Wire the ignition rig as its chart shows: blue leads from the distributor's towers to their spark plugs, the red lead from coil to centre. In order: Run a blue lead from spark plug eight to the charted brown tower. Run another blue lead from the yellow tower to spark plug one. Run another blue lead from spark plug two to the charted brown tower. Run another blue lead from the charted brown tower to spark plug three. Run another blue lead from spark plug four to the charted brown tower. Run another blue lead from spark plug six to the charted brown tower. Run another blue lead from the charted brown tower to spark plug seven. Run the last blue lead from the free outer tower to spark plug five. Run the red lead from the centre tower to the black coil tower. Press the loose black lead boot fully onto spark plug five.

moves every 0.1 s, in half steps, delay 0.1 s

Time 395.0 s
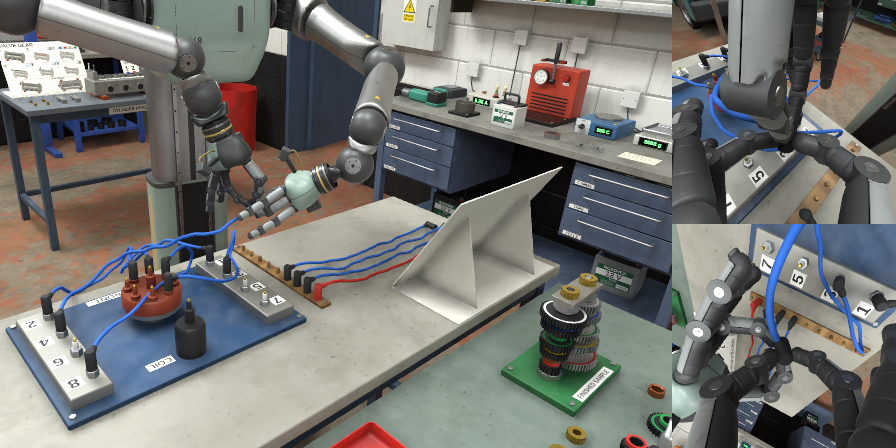C524 R462610530540592504415535538010t500486644i523593637m500514646r477594637e369516502 L464616531413549503504500600011t500518629i523415643m500488632r477422645e532548601

R499496502502502501500i500493504r500496503 L505494503t500503500i500497498m500496500r500495498
R493488500506514502500i500493504r500495503 L525484503t500508501i500490494m500491499r500489494
R485480497512530504500i500493504r500495503 L549474507498500499500t500509500i500487491m500489499r500484491
R480484491519548508500i500493504r500498501 L573474524491504484500t500506500i500487491m500492499r500484490e535452520
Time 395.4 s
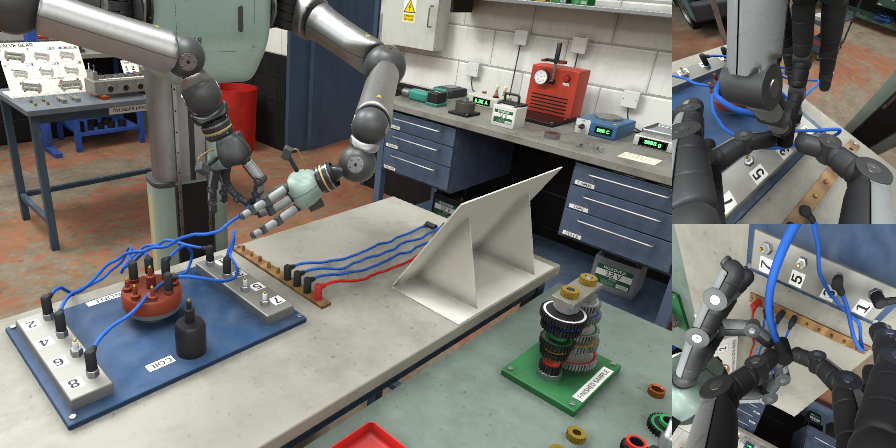C524 R461608530539592504418533546010t500486644i523585642m500514646r477587641e368516502 L468614531413549503504500600021t500522630i523412640m500483631r477416642e534545602

R479494485525564510500r500498501e490496500 L590484546485510465500t500502499i500491493r500487491e550436537
R480496483528576509500e492498501 L589500565479518446500i500492494r500491493e552430551
R480498486526578511500 L572518575475526434500e543436550
R479498485526578511500i500499500r500498501 L567522576474532426500i500497497r500497497e533438543
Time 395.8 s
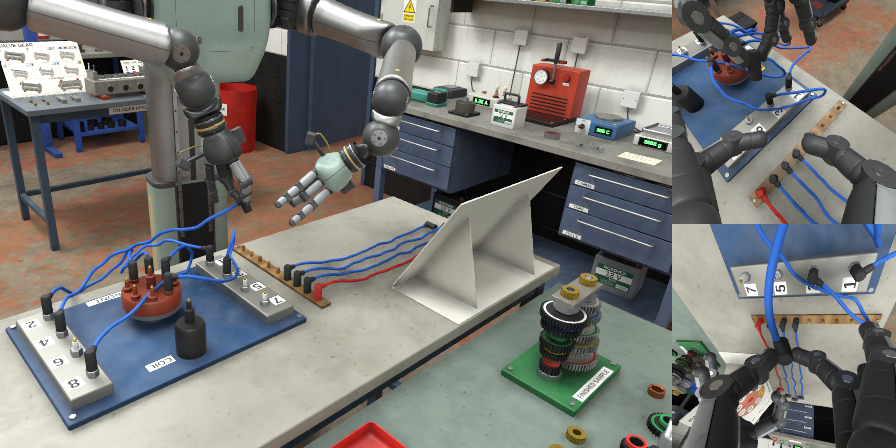C524 R457607526535594503450516585010t500486644i523579645m500514646r477584643e365515503 L487613542432574503515511598031t500525628i523399631m500477631r477400631e545531613

R481498485526578511500 L563522573478534426500i500498498r500498498e521442529
R481500485526580511500 L563524573484534428500
R483500486524582512500 L566526573489532432500i500496496
R482500487522580510500i500499500r500498501 L555522561496524451500
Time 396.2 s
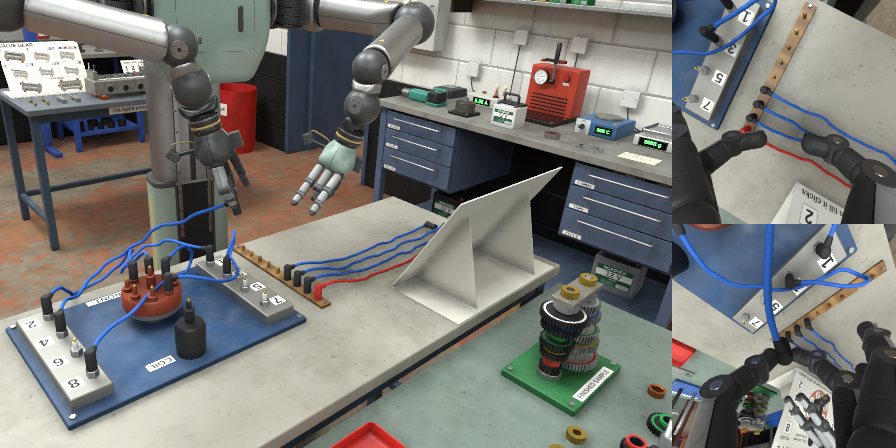C524 R453607523529596503507495600010t500486644i523578645m500514646r477583643e364516503 L503619558481598500546509588031t500525629i523400631m500477631r477398629e549521619

R485498487520580509500e500504500 L541516543499514470500
R485498487519580511500e507498500 L520508524500506486500
R483500486518580513500e508498499
R481502485516580511500
